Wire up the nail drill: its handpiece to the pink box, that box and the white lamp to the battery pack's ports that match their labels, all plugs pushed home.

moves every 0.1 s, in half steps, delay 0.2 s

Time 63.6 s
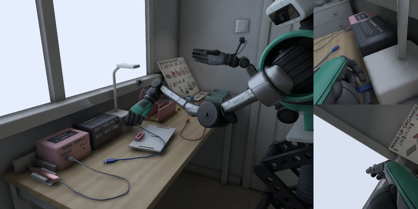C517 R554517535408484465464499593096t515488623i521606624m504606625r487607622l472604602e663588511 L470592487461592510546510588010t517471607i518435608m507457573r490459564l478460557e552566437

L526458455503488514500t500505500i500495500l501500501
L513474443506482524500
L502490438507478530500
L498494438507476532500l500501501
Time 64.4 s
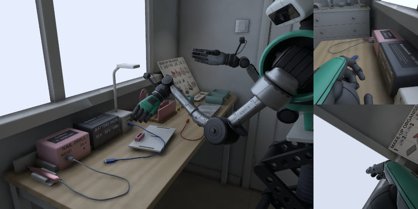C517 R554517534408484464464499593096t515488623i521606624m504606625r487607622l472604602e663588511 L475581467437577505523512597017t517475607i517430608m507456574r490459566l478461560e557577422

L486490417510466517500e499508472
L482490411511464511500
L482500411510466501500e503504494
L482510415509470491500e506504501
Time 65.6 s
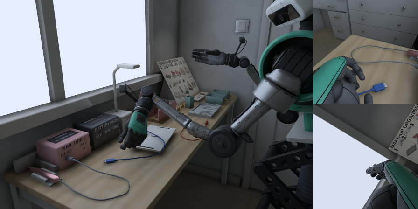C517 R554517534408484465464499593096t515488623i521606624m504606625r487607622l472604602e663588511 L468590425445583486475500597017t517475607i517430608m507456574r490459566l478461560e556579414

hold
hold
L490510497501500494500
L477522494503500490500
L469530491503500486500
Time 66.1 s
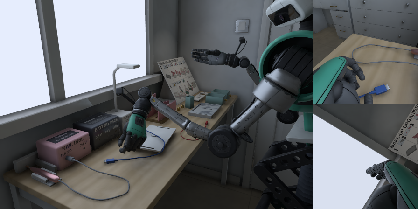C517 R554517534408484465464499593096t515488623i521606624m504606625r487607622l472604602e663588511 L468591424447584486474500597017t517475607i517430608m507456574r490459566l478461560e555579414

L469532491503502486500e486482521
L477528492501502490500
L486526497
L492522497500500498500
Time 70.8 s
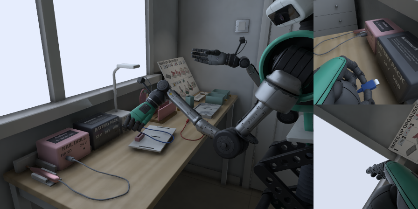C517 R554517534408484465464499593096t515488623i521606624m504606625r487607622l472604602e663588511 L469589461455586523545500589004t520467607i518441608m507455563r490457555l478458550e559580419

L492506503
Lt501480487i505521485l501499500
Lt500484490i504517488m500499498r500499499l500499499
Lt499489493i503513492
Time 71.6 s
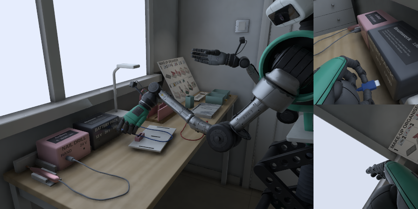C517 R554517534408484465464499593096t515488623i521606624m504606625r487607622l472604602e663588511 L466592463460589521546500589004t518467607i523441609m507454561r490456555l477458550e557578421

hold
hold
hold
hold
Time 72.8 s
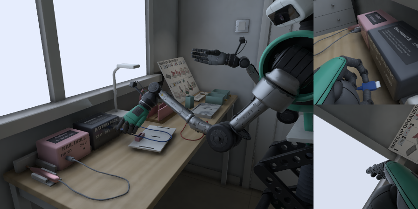C517 R554517534408484465464499593096t515488623i521606624m504606625r487607622l472604602e663588511 L466592463460589521546500589004t518467607i523441608m507455562r490457556l478459551e557578421

L491506509501478488500t504489494
L493506509501480490500
L497504506501486492500
L500500502500492496500
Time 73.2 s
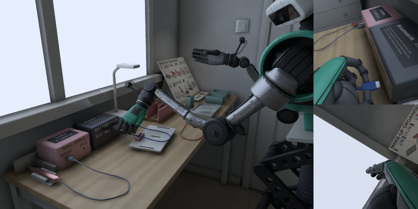C517 R554517535408484465464499593096t515488623i521606624m504606625r487607622l472604602e663588511 L464594464464592517534496594004t518467607i524441608m507455562r490457556l478459551e553572428

hold
hold
L500500500
hold
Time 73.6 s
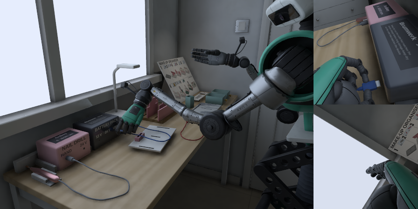C517 R554517534408484465464499593096t515488623i521606624m504606625r487607622l472604602e663588511 L464594465466593515529495596005t519467607i524441609m507455562r490457556l478459551e553571430

L498500502
L494500503496502498500
L492500505496504496500
L492500505496504496500t504489494i498514491
L492500505
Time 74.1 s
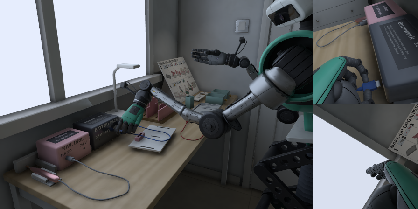C517 R554517534408484465464499593096t515488623i521606624m504606625r487607622l472604602e663588511 L463594465467593514530497595005t519468607i524441609m507455562r490457556l478459551e552570430

L492498505i499513492
L494498503i502511494
Lt501487493i503512493
L496500502t501484491i503515491
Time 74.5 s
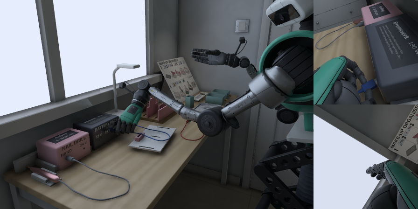C517 R554517534408484465464499593096t515488623i521606624m504606625r487607622l472604602e663588511 L462594466468594513531497595005t522468607i518441608m507455562r490457556l478459551e551569431

Lt501482490i504517489
Lt502480488i503520486
Lt503476485i504523483
L504502496t503475484
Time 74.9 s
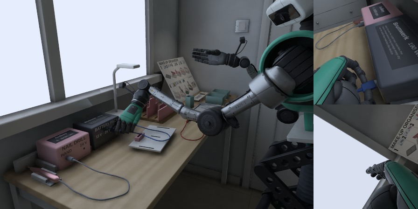C517 R554517534408484465464499593096t515488623i521606624m504606625r487607622l472604602e663588511 L462594466468594513531497595005t521468607i518441608m507455562r490457556l478459551e550568431

L507502491500502500500
L507502491500508502500t502477485i505522484
L506500495500514504500t501481489i504518488m500500499r499499499l500499499
L504500498501520506500t501485492i503515491r499499498
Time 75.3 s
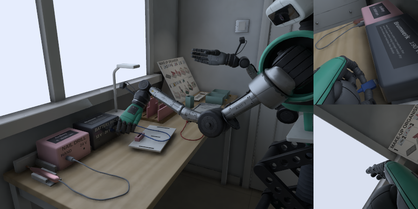C517 R554517535408484465464499593096t515488623i521606624m504606625r487607622l472604602e663588511 L463594465468594514533497594005t521468607i518441608m507455562r490457556l478459551e552570430

L502500498501522508500t500489494i502512493r500499499
L500500496503520508500e507520465
L502500498502514504500m500500501r500500501
L502498498500508502500
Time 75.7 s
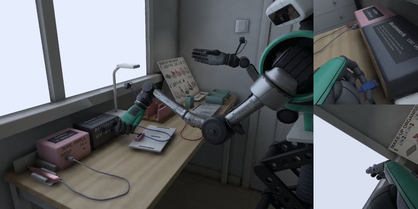C517 R554517534408484465464499593096t515488623i521606624m504606625r487607622l472604602e663588511 L463594465465592519546499589005t521468607i518441608m507455561r490456555l477458550e554575424

hold
hold
L500500500
hold
L500500500500502502500e495500490
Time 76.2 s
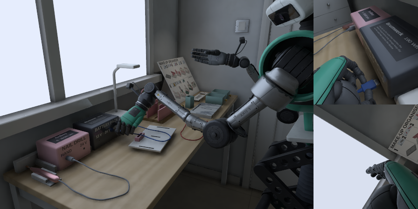C517 R554517534408484465464499593096t515488623i521606624m504606625r487607622l472604602e663588511 L464594465465592521549499587005t521468607i518441608m507455562r490456555l477458550e554575422

L500498498500504504500e492502481
L498498498499508506500e496506474
L498500498499512508500t499489494l501501501
L500500498499512508500
L502498498501508508500
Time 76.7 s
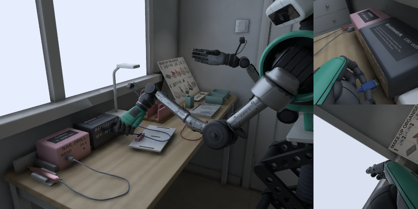C517 R554517534408484465464499593096t515488623i521606624m504606625r487607622l472604602e663588511 L463594465463591521553501585005t521468607i518441608m507455562r490456555l477458550e554577418

L502498500500506504500
hold
hold
hold
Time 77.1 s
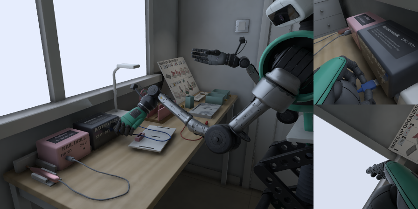C517 R554517534408484465464499593096t515488623i521606624m504606625r487607622l472604602e663588511 L463594465461589523557504582005t521468607i518441608m507455562r490456556l478458551e555578416

L494500501502498500500
L490500503t498489494
L488498505
L491498507502500498500
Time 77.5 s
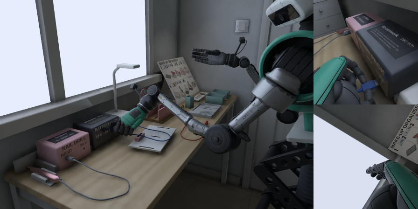C517 R554517534408484465464499593096t515488623i521606624m504606625r487607622l472604602e663588511 L462594465461589524557503582005t521468607i518441608m507455562r490456556l478458551e554577416

L494498505
Lt500486492i504515490
Lt500484491i504518489
Lt501481489i505520487
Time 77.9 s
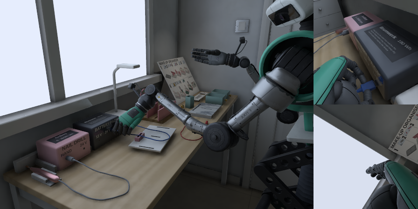C517 R554517534408484465464499593096t515488623i521606624m504606625r487607622l472604602e663588511 L461594466462589525557502582005t519468607i518441608m507455562r490456556l478458551e553577417

Lt501479487i505522485
L496500504500496500500t502476484i506524481
L495500507500492500500
L491500511500486502500
L487498511500482502500e482478524
L485498511500484500500e478474520
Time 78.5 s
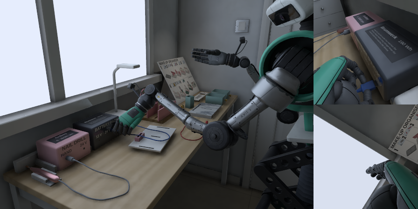C517 R554517534408484465464499593096t515488623i521606624m504606625r487607622l472604602e663588511 L461594466460589523552502585005t518468607i518440608m507455562r490456556l478458551e553576420

L485498509500486500500e477474516
L487500509500490500500e483482512
L490500505e491490507
hold
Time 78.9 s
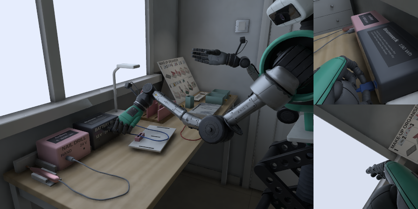C517 R554517534408484465464499593096t515488623i521606624m504606625r487607622l472604602e663588511 L459594467458589518543502590005t516467607i518440608m507455562r490456556l478458551e549572422

hold
hold
L494500503500506500500
L496500500500512500500
L498500498500518500500
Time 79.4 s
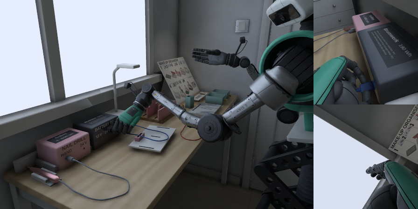C517 R554517534408484465464499593096t515488623i521606624m504606625r487607622l472604602e663588511 L459594467458589518543502590005t516467607i518440609m507455562r490456556l478458551e549572422

L500500498500518500500
L502500498500516500500
L502500498500512500500
L502500498500508500500t503477485i506523483
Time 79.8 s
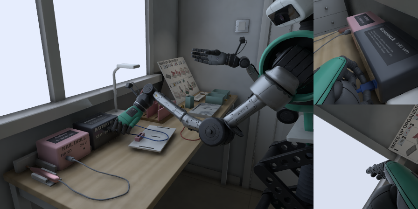C517 R554517534408484465464499593096t515488623i521606624m504606625r487607622l472604602e663588511 L459594467460589523553502585005t518468607i518440608m507455562r490456556l478458551e550574418

Lt501481488i504520486m500500499r500500499l500499499
Lt501486492i504516490r500499498
Lt500489493i503513492r500500499
Lt500486492i503515490
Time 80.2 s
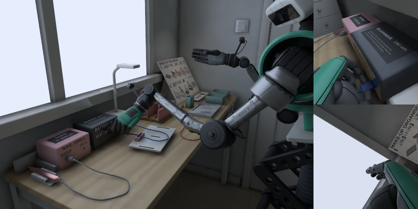C517 R554517535408484465464499593096t515488623i521606624m504606625r487607622l472604602e663588511 L460594467461589525557502582005t518468607i518441608m507455562r490456555l478458550e551575417

Lt500493497i501508496
Lt499500500i498502499
Lt500501500i499499500
L500498500t500502500i499498500
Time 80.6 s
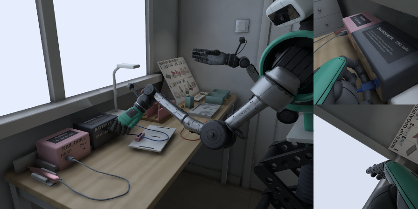C517 R554517534408484465464499593096t515488623i521606624m504606625r487607622l472604602e663588511 L460594467461589524557502582005t518468607i518441609m507455561r490456555l478457550e551575416

Lt500503500i499498500
Lt500503500i499497499m500500501r500500501l500500501
Lt499505500i499494499m500501505r500500503l501502502
Lt499502499i499495499m500501506r500504505l501502506
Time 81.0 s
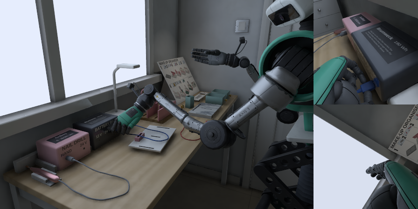C517 R554517534408484465464499593096t515488623i521606624m504606625r487607622l472604602e663588511 L460594467461589524557502582010t518471607i518438609m507455561r490456555l478457550e551575416

Li500497500m500501506r500502504l501502507
Lm499500506r500502506l501501505
L504490498t500499500m499500506l500500503
L510474495m500501505r500501504l500500502
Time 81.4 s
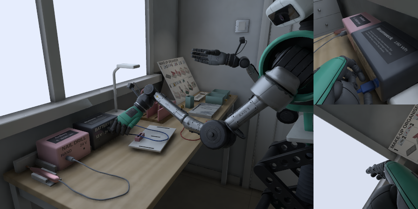C517 R554517534408484465464499593096t515488623i521606624m504606625r487607622l472604602e663588511 L460594467461589524557502582014t517473606i517433608m507456569r490459561l478460557e551575416

L523458488r500500502
L538446480504502502500r500500502
L546454478511508507500t500501500m500500501r500500502
L546474480517514514500l501501501
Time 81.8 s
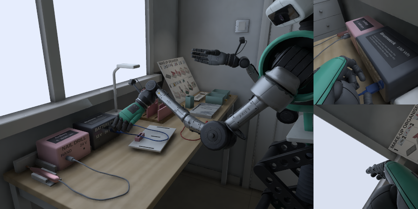C517 R554517535408484465464499593096t515488623i521606624m504606625r487607622l472604602e663588511 L464587465461589525557502582013t517473607i518433608m507457574r490460565l478460558e552576414

L545494482524520520500e549538423
L545504484526522522500
L545504490526524520500
L548504500524526516500
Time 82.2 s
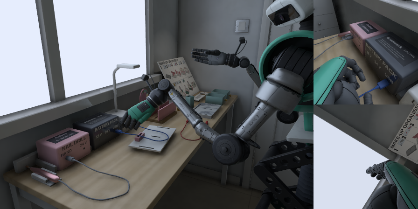C517 R554517534408484464464499593096t515488623i521606624m504606625r487607622l472604602e663588511 L473583462455579543567498574013t517473607i518433608m506457574r490460566l479461559e561583400

L553502511519532512500
L560500519515536511500
L563498528513538507500e531498443
L564496538508538503500
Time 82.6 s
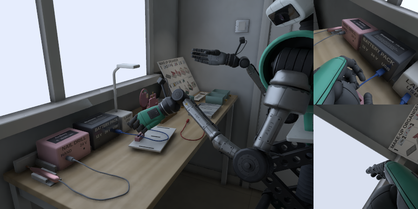C517 R554517534408484464464499593096t515488623i521606624m504606625r487607622l472604602e663588511 L484583464459567562581496558014t517474607i518433608m506457574r490460566l479461559e572586387

L562496545504540500500
L562496547502540498500
L561494549500542498500
L561494551500542500500e482486480
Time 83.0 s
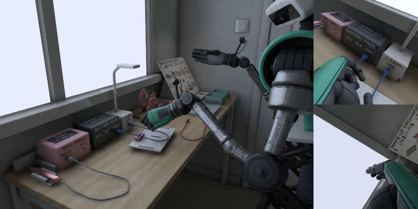C517 R554517534408484465464499593096t515488623i521606624m504606625r487607622l472604602e663588511 L497582473476564573594495534014t517474607i518433608m506457574r490460566l479461559e574585380

L557492553500540500500e476484484
L555490555502540500500e473486492
L551486558502540502500
L548484562500542502500
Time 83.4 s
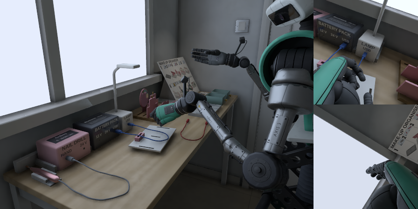C517 R554517534408484465464499593096t515488623i521606624m504606625r487607622l472604602e663588511 L509581484497565576600496507014t517474607i518433608m506457574r490460566l479461559e571583377

L546486566498540504500
L548496566495536507500
L552512562491530507500
L553522553487522507500
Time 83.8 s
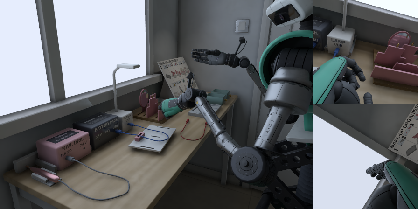C517 R554517534408484465464499593096t515488623i521606624m504606625r487607622l472604602e663588511 L520579496516566573598498481014t517474607i518433608m506457574r490460566l479461559e564581382

L552532545482514506500
L552540539482510506500e497508536
L547538532482508506500
L536532523486504505500
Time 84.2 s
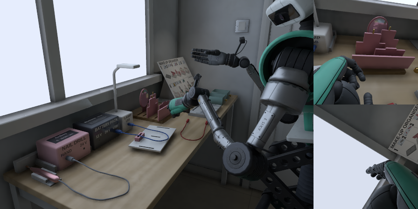C517 R554517534408484465464499593096t515488623i521606624m504606625r487607622l472604602e663588511 L531586506521574564595500469014t517474607i518433608m506457574r490460566l479461559e562582390

L523520514490502505500
hold
hold
L500498500
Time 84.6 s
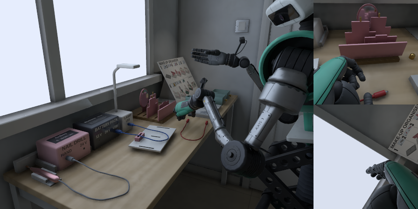C517 R554517534408484465464499593096t515488623i521606624m504606625r487607622l472604602e663588511 L536591509520579558594500467014t517474607i518433608m506457574r490460566l479461559e563583393

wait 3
L507510509496500500500
L512522519492500503500
L516530527490500503500
L516532525490500503500
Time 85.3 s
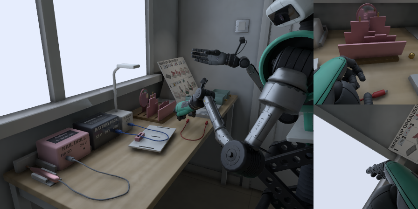C517 R554517534408484465464499593096t515488623i521606624m504606625r487607622l472604602e663588511 L537592510520580556594500467014t517474607i518433608m506457574r490460566l479461559e563584396

L512528521492500503500
L507524513
L505522508
L502520504498498500500
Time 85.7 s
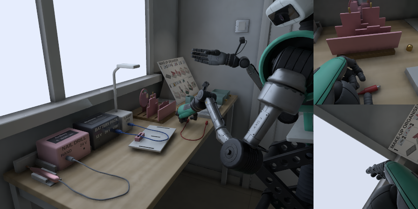C517 R554517535408484465464499593096t515488623i521606624m504606625r487607622l472604602e663588511 L539598515518584552594500467014t517474607i518433608m506457574r490460566l479461559e564585400

L502512502
hold
L500500500
Lt500497500i500503500
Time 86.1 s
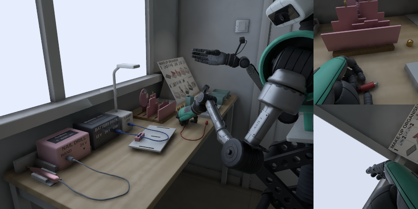C517 R554517534408484465464499593096t515488623i521606624m504606625r487607622l472604602e663588511 L540601516518584551595500468014t517474607i518433608m506457574r490460566l479461559e565585401

Lt500495500i500505500
Li500505500
Li500505500
Lt500498500i500505500
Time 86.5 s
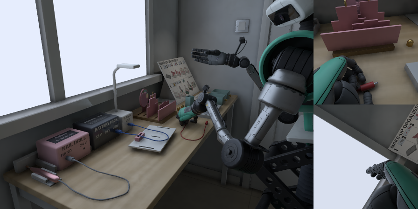C517 R554517534408484465464499593096t515488623i521606624m504606625r487607622l472604602e663588511 L539601516518584551595500468009t517470607i518436608m506457574r490460566l479461559e565585401

Li501505500
Lt500498500i501505500
Lt500497500i501506500
Lt500496500i500503500
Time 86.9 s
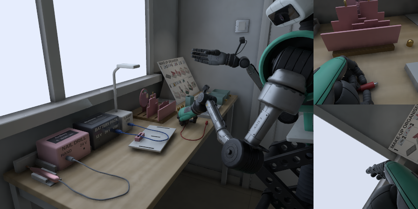C517 R554517534408484465464499593096t515488623i521606624m504606625r487607622l472604602e663588511 L539601516517584551595500468003t517468607i518442608m506457574r490460566l479461559e565585401

Lt500498498i500503498
Lt501495497i501506496m500500497r500500498l500500498
Lt501492496i502509495r500500497
Lt501492496m500500497l501500497
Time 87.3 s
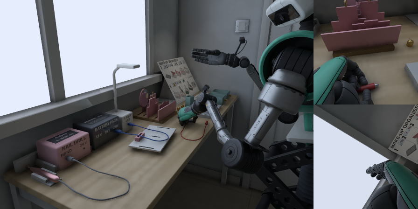C517 R554517534408484465464499593096t515488623i521606624m504606625r487607622l472604602e663588511 L539601516518584551595500468001t517466607i518444608m506457574r490460566l479461559e565585401

Lm500500497r500500497
Li501507496m500500497r500500497l501499497
Lt500495498i500505497m500500497r500500497
Lt500496498m500500497r500500497l500500498
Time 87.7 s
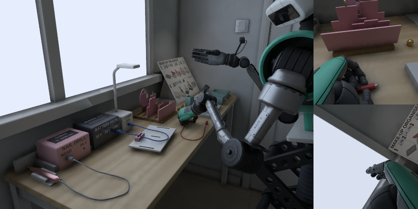C517 R554517534408484465464499593096t515488623i521606624m504606625r487607622l472604602e663588511 L539601516517584551595500468001t517466607i519445609m506457570r490460563l479461556e565585401

Lm500500497l500500498
L500488500502500500500t501493497i502507496m500499498r500499498l500499499
L498468498t501489494i502511493m500499498l500499499
L493444493510500497500t502488493i503512492m500499498l500499499e485492493
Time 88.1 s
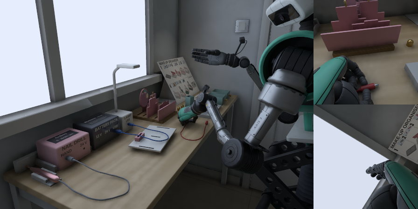C517 R554517534408484465464499593096t515488623i521606624m504606625r487607622l472604602e663588511 L539601516518584551595500468001t517466607i519444608m507456566r490460559l479460553e565585401

L486426483519498492500t502487493i501513492m500499498r499499498l500499498
L475418466527494491500i499513492
L461418449531488491500m500500499
L450430434526480494500t501486493i503514491m500500499r500499499
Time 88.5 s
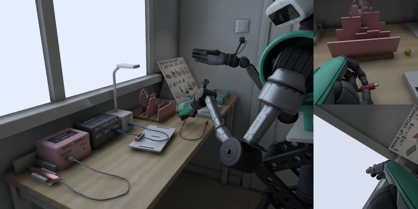C517 R554517535408484465464499593096t515488623i521606624m504606625r487607622l472604602e663588511 L538589514519579558595500469001t518466606i518445608m507455564r490459558l479459552e563584397

L441446423518472494500t502483491i504516489
L436460415510466497500t502481489i504518487r500499499e509494449
L432468412504464500500t503479487i505520485r500499499e510492453
L434474410500462500500t503477485i505522483e510492459
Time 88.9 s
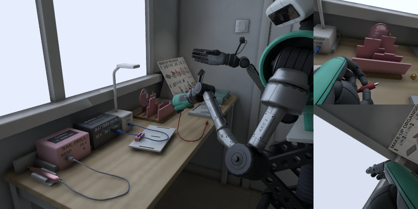C517 R554517534408484464464499593096t515488623i521606624m504606625r487607622l472604602e663588511 L527576500512568573599500483000t518465606i519445609m507455563r490458557l478458551e565583386

L433478408500460500500t503475483i506524481
L437482405498460500500
L441486401498460500500i506524480
L445490399498460500500e523496464
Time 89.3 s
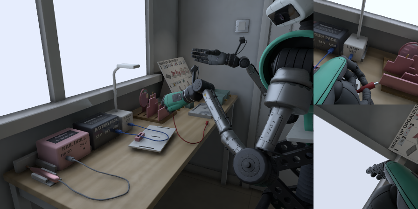C517 R554517534408484464464499593096t515488623i521606624m504606625r487607622l472604602e663588511 L515571484496566575600500506000t518465607i519445609m507455563r490457556l478458551e567582380

L448494396500460500500e527496463
L452496394500460500500e529496467
L454498394498460500500
L452500394498460500500
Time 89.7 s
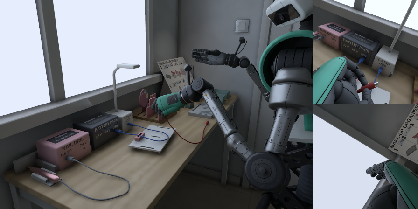C517 R554517534408484464464499593096t515488623i521606624m504606625r487607622l472604602e663588511 L502568462474566570594499535000t518465607i519445609m507455563r490457556l478458551e574581371

L452500394498460500500
L447504398498460500500e515500493
L435508407498458500500
L421516421498460500500e479502514
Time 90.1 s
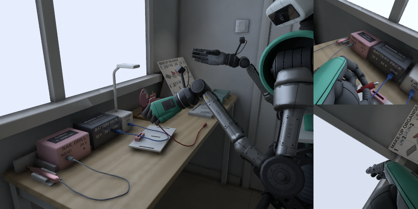C517 R554517534408484464464499593096t515488623i521606624m504606625r487607622l472604602e663588511 L492568440457567561581500558000t518465607i518445609m507455563r490457556l478458551e579581368

L408524438498460500500e462502526
L400532457498462500500e449500537
L395536471498464498500e440496548
L402540483495470494500e436494550
